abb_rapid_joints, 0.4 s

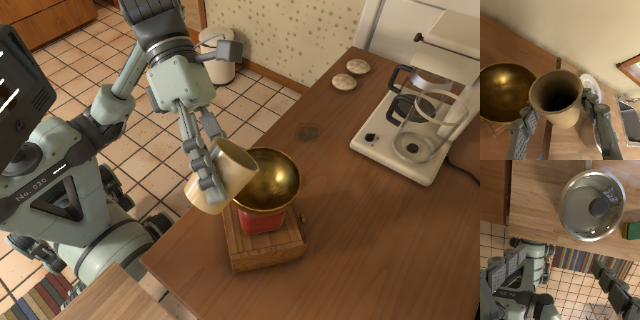R joints 163 25 -137 71 -32 110 -152, 467 -215 1115, 0 0 -100, 0 -100 0, 116. L joints -22 142 62 81 -56 66 -106, 606 150 1200, 72 -32 -61, 25 -70 67, 63. Torso joints 164. Camera 765 -1 1537, -39 46 -80, 78 63 -2
T_ROB_R: MoveAbsJ [163.1,25.3,-137.1,70.8,-32.0,110.3,-152.0], vmax, fine, tool0;
T_ROB_R: g_MoveTo 116.0;
T_ROB_L: MoveAbsJ [-22.0,142.3,62.0,80.6,-56.4,65.6,-105.6], vmax, fine, tool0;
T_ROB_L: g_MoveTo 62.9;
Set_torso [163.6];

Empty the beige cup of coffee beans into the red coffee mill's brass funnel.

T_ROB_L: MoveAbsJ [-24.3,137.1,63.8,80.9,-49.0,61.3,-99.8], vmax, fine, tool0;
T_ROB_L: g_MoveTo 48.6;
